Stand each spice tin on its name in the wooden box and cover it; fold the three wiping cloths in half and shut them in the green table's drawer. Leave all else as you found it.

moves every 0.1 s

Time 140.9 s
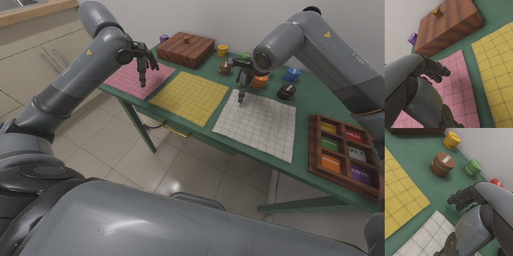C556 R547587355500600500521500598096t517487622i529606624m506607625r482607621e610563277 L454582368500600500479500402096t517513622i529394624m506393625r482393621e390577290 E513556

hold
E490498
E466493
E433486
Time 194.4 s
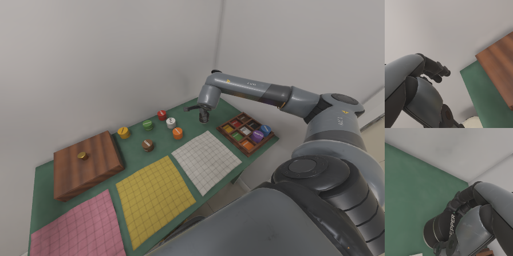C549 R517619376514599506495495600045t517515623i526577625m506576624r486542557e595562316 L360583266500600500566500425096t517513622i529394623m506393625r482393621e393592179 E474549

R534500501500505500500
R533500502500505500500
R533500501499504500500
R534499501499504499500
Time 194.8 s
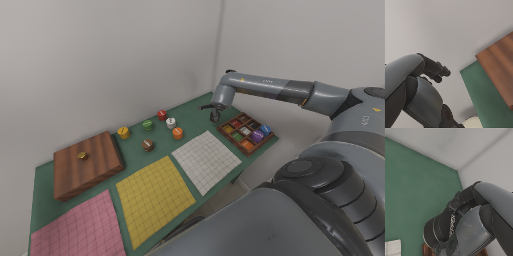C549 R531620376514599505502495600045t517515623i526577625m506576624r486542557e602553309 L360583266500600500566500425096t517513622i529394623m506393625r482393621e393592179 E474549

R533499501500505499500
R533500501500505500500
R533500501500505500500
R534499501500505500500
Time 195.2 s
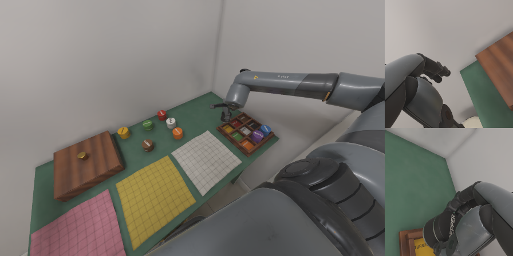C549 R546619377515599503509495599045t517515623i526577625m506576624r486542557e606542302 L360583266500600500566500425096t517513622i529394623m506393625r482393621e393592179 E474549

R533499501500504500500
R533500502500504500500
R533500502500505500500
R534499501500505500500
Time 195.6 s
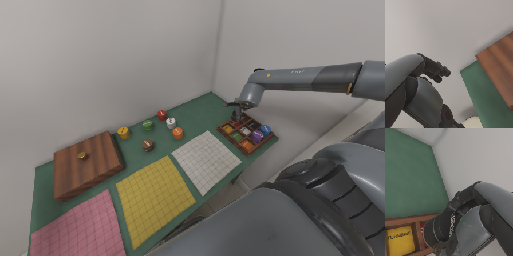C549 R561619378515599503516495599045t517515623i526577625m506576624r486542557e606530297 L360583266500600500566500425096t517513622i529394623m506393625r482393621e393592179 E474549

R534499501500504500500
R533499501500504500500
R533500501500505500500
R533500501500505500500
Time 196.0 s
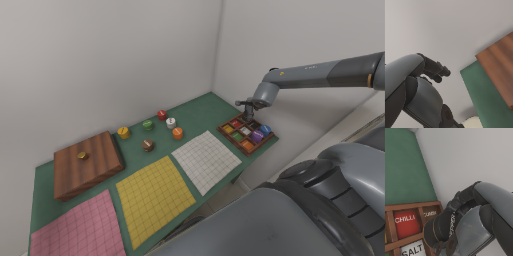C549 R576619378514599502523495597045t517515623i526577625m506576624r486542557e604522292 L360583266500600500566500425096t517513622i529394623m506393625r482393621e393592179 E474549

R531503502500504499500
R526508502500503499500
R518514501500502500500
R510520502
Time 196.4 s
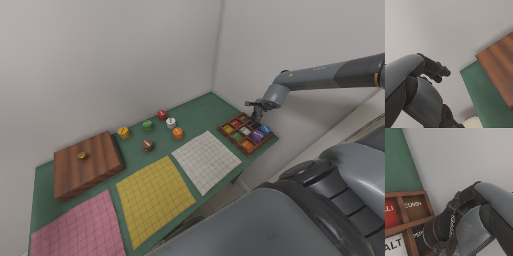C549 R587623379515599501527495596045t517515623i526577625m506576624r486542557e603521292 L360583266500600500566500425096t517513622i529394623m506393625r482393621e393592179 E474549

R504520502
R502515501
R501509500
hold
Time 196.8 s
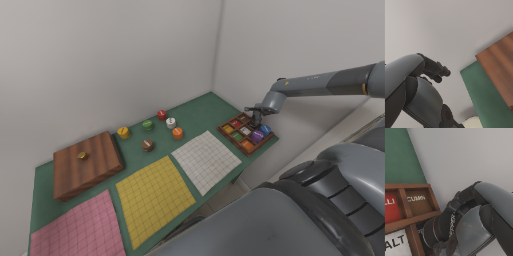C549 R588630380515599501527495596045t517515623i526577625m506576624r486542557e605527294 L360583266500600500566500425096t517513622i529394623m506393625r482393621e393592179 E474549

Rt503520497r500501500
hold
hold
R500501500
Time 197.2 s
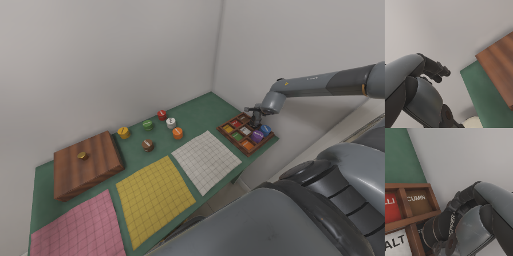C549 R588630380515599501527495596045t518515624i526577625m506576624r486543557e605527294 L360583266500600500566500425096t517513622i529394623m506393625r482393621e393592179 E474549

R500503500
R500505500
R500505500
R500504500
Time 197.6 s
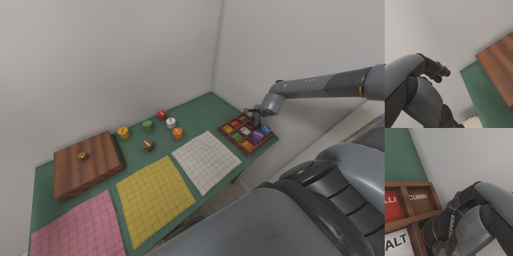C549 R588632380515599501527495596045t518515624i526577625m506576624r486543557e606528295 L360583266500600500566500425096t517513622i529394623m506393625r482393621e393592179 E474549

R500504500
R500506500
R500506500
R500505500
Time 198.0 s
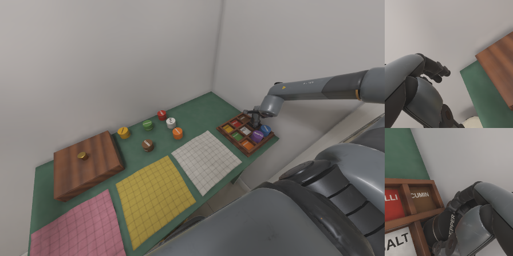C549 R588634380515599501527495596045t518515624i526577625m506576624r486543557e606530296 L360583266500600500566500425096t517513622i529394623m506393625r482393621e393592179 E474549

R500504500t500520496
R500504499
R500505499
R500504500
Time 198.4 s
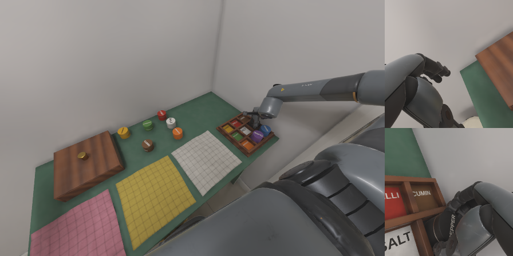C549 R589636380515599501527495596045t517515623i526577625m506576624r486543557e606532296 L361583266500600500566500425096t517513622i529394623m506393625r482393621e393592179 E474549

R500499500
hold
hold
hold
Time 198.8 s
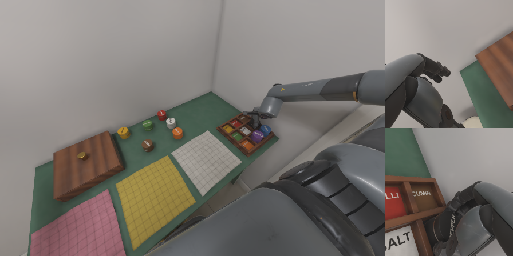C549 R588636380515599501527495596045t517515623i526577625m506576624r486543557e606531296 L360583266500600500566500425096t517513622i529394623m506393625r482393621e393592179 E474549

hold
hold
Rt501513498i500494499m500493498
R500500500t500503500i500498500m500498500
Rt500499500i500501500m500501500
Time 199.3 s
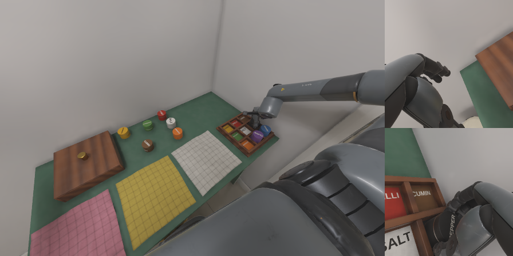C549 R588636380515599501527495596046t516514623i526577625m506576624r486543557e606531296 L360583266500600500566500425096t517513622i529394623m506393625r482393621e393592179 E474549

Rt500499500i500502500m500502500
Rt500499500i500502500m500502500
Rt500498500i500503500m500503500
Rt500494500i501507500m500507500r500499502
Rt500493500i501508500m500508500r500499505
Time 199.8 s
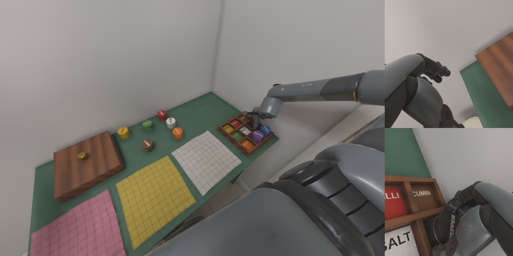C549 R588636380515599501527495596057t516510624i527583625m506582625r486543558e606531296 L360583266500600500566500425096t517513622i529394623m506393625r482393621e393592179 E474549

Rt500496500r500499505
Ri500502500r500499505
Rr500499505
Rr500499504
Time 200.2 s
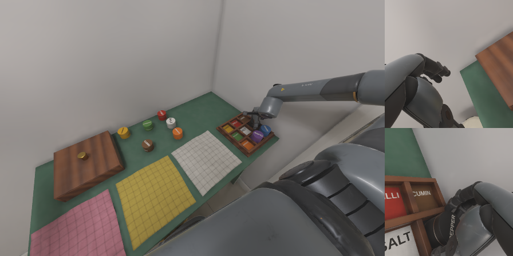C549 R588636380515599501527495596063t516507623i527587625m506587625r487541564e606531296 L360583266500600500566500425096t517513622i529394623m506393625r482393621e393592179 E474549

Rr500499503
hold
hold
R500495500
R500489500
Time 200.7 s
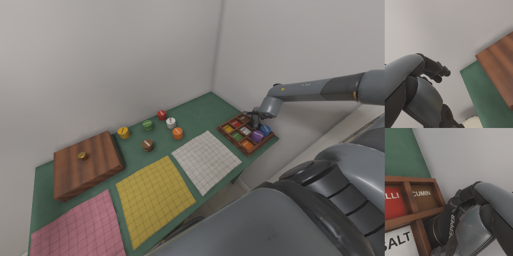C549 R589635380515599501527495596063t516507623i527586625m506587625r487540566e606531296 L360583266500600500566500425096t517513622i529394623m506393625r482393621e393592179 E474549

R499481500
R498476500
R494476498
R488480496500499500500
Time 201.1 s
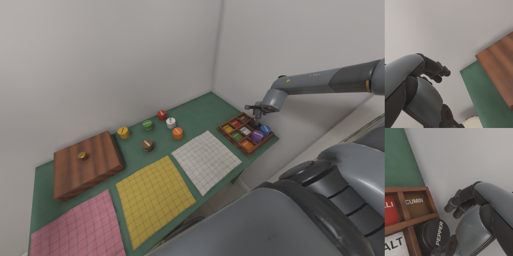C549 R587626380515599501527495596063t516507623i527586625m506587625r487540566e604524293 L361583266500600500566500425096t517513622i529394623m506393625r482393621e393592179 E474549

R479488495500497500500
R471495493500496500500
R468499492500496500500
R466500492500496500500
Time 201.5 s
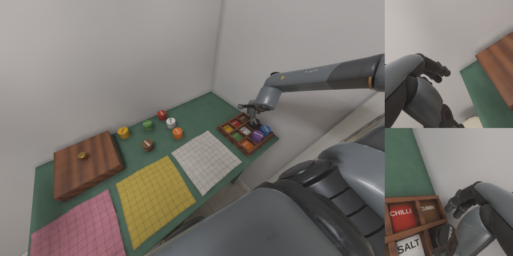C549 R576622377515599502522495597063t516507623i527586625m506587625r487540566e604523293 L361583266500600500566500425096t517513622i529394623m506393625r482393621e393592179 E474549

R466500492500496500500
R466500492500495500500
R466500491500495500500
R466500491499496500500
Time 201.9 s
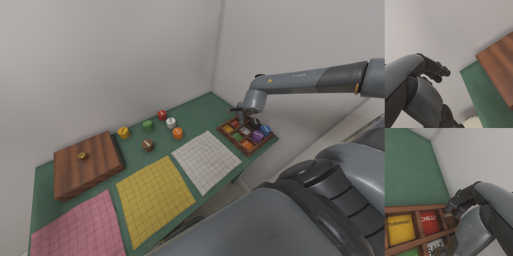C549 R561622373515599503515494599063t516507623i527586625m506587625r487540566e605528296 L360583266500600500566500425096t517513622i529394623m506393625r482393621e393592179 E474549

R466500492499496500500
R466500492500496501500
R466501491500496501500
R466500492500495500500
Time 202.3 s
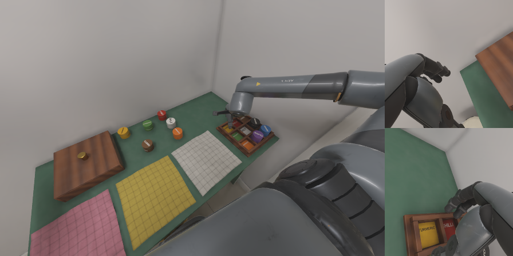C549 R545622369514599504510495599063t516507623i527586625m506587625r487540566e606539300 L360583266500600500566500425096t517513622i529394623m506393625r482393621e393592179 E474549

R466500492500495500500
R466500491500495500500
R466500491500496500500
R466500492500496500500
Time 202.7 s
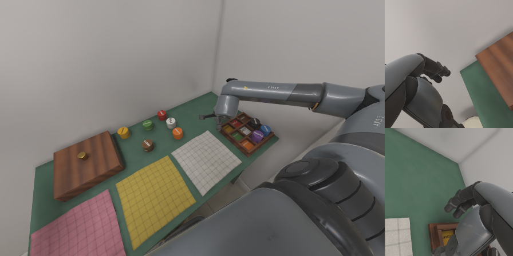C549 R530622365514599505503495600063t516507623i527586625m506587625r487540566e604552307 L360583266500600500566500425096t517513622i529394623m506393625r482393621e393592179 E474549

R466501492500495500500
R466500491500495500500
R466500491500496500500
R467500491500496500500
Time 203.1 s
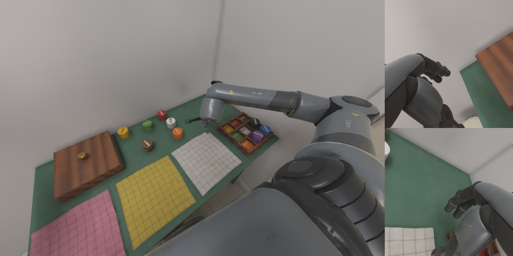C549 R515623361514599505496495600063t516507623i527586625m506587625r487540566e597564315 L360583266500600500566500425096t517513622i529394623m506393625r482393621e393592179 E474549

R467500492500496500500
R466500492500495500500
R466500491500495500500
R466500491501496500500
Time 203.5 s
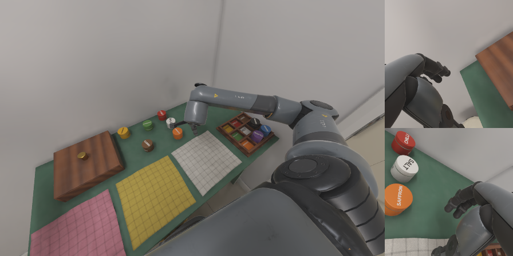C549 R500623357514599506489495599063t516507623i527586625m506587625r487540566e586572321 L361583266500600500566500425096t517513622i529394623m506393625r482393621e393592179 E474549

R466500492500496501500
R466499492500496501500
R467500492500496500500
R467500491500495500500
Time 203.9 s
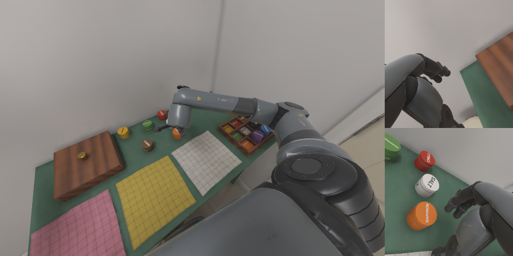C549 R485623354513599507483495598063t516507623i527586625m506587625r487540566e573577327 L361583266500600500566500425096t517513622i529394623m506393625r482393621e393592179 E474549

R466500491500495500500e471499512
R466500491500496500500e469490514
R466499492500496501500e470490512
R467499492500495501500e470491509
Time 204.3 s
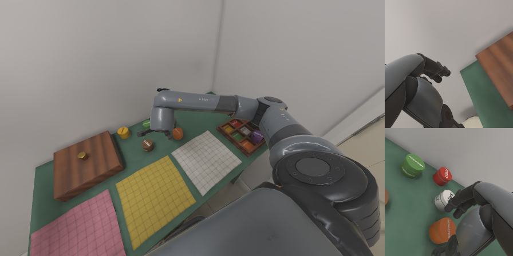C549 R470622350513599508476495597063t516507623i527586625m506587625r487540566e560575332 L361583266500600500566500425096t517513622i529394623m506393625r482393621e393592179 E474549

R467500491500495500500e470490508
R467500492500496500500
R467500492500496500500
R467500491500496501500e470491503
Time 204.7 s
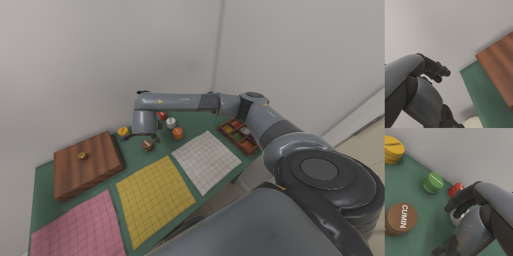C549 R455623346513599509470495595063t516507623i527586625m506587625r487540566e546573334 L361583266500600500566500425096t517513622i529394623m506393625r482393621e393592179 E474549

R468501492500496501500
R471504493500496500500
R481514495500497500500
R490523498
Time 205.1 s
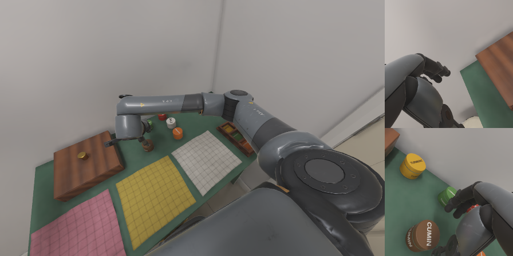C549 R443625343512599509465495593063t516507623i527586625m506587625r487540566e535572334 L361583266500600500566500425096t517513622i529394623m506393625r482393621e394592179 E474549

R497527499
R500526499
R500521500
R500513500
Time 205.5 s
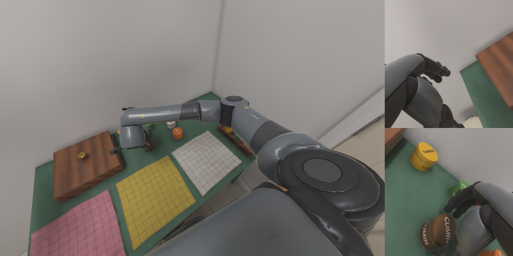C549 R442636343512599510465495593063t516507623i527586625m506587625r487540566e533576332 L360583266500600500566500425096t517513622i529394623m506393625r482393621e393592179 E474549

R501506500
hold
R500500500
hold
Rt501503500i500499500m500497500
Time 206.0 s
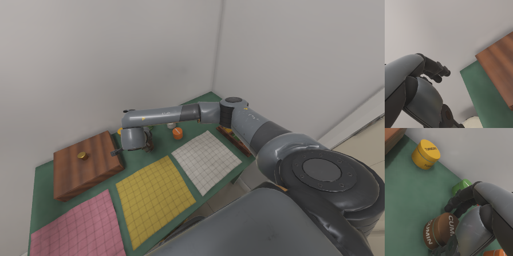C549 R442638343512599510465495593063t516507623i527586625m506587625r487540566e533577332 L361583266500600500566500425096t517513622i529394623m506393625r482393621e393592179 E474549

Rt501509500i499493500m500492500
Rt500512500i499489500m500488500
Rt500511500i499489500m500489500
Rt500497500i500495500m500495500
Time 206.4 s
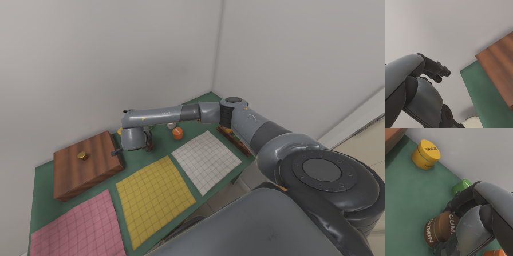C549 R442638343512599510465495593047t517514624i526577625m506577625r487540566e533577332 L361583266500600500566500425096t517513622i529394623m506393625r482393621e393592179 E474549

Rt500502499m500498499
Rt501511499i500496499m500496499r500500498
Rt501521497i500493499m500494498r500500497
Rt501522497i499492499m500492498
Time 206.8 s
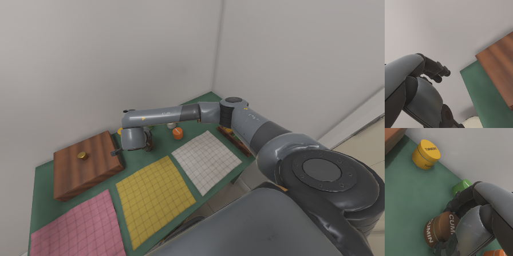C549 R442638343512599510465495593045t517515623i526577625m506577625r487540564e533577332 L361583266500600500566500425096t517513622i529394623m506393625r482393621e393592179 E474549

Rt501521496i499489498m500489497r500500497
Rr500500497
hold
Rr500500497
hold
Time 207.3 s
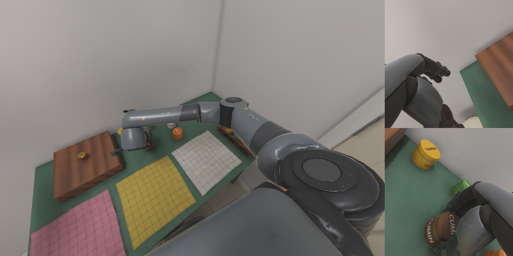C549 R442638343512599510465495593045t516515623i526576625m506577625r487540561e533577332 L361583266500600500566500425096t517513622i529394623m506393625r482393621e393592179 E474549

R500494500
R500488500t502521496r500501498e502498501
R500481500e503495502
R501476500e502491503
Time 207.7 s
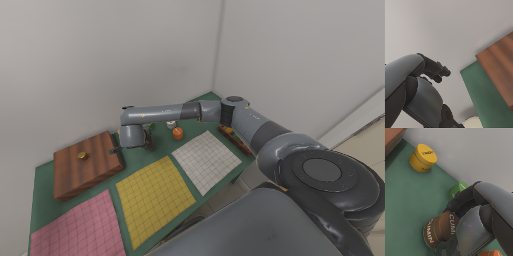C549 R442634343511599510465495593045t516516623i526576625m506577625r487541558e534575333 L361583266500600500566500425096t517513622i529394623m506393625r482393621e393592179 E474549

R501470500r500501499e502488504
R503468501
R510476504500501500500
R518484507500502500500
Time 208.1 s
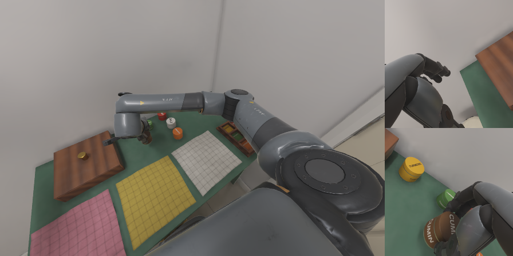C549 R444621344511599510465495594045t516516623i526576625m506577625r487542557e536570335 L361583266500600500566500425096t517513622i529394623m506393625r482393621e394592179 E474549

R526493509500504500500
R531498511500505500500
R533500512500505500500
R533500513500505500500e530498499
